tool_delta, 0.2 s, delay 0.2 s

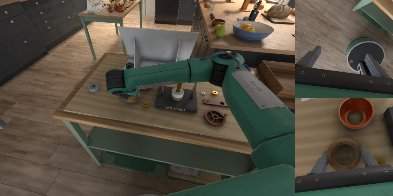R -84 474 488, 12 82 57, 98 0 -20, 73. L -488 338 205, 0 100 0, 98 0 21, 110. Base. Camera 529, 0 72 69, 100 0 0

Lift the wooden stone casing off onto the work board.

R496500507500500500490 L500500500500500500500 B500500500
